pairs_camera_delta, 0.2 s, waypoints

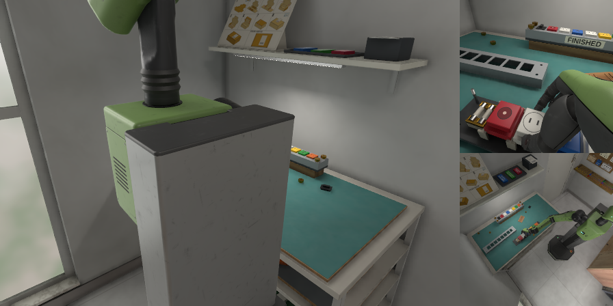R -65 70 1339, -34 65 68, 74 -25 62, 24, tips 16 20 124, 15 73 126, 6 45 63, -11 43 56. Base. Camera 1483, 1 -92 -40

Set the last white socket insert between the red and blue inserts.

position x=+0 y=+0 z=+0 rotation rx=-0.1 ry=+0.0 rz=+0.0 grip=+3 thumb thumb_x=+0 thumb_y=-3 thumb_z=+0 index index_x=+1 index_y=+3 index_z=+0 ring ring_x=+0 ring_y=+0 ring_z=+0 | base forward=+0 left=+0 turn_left=+0.0
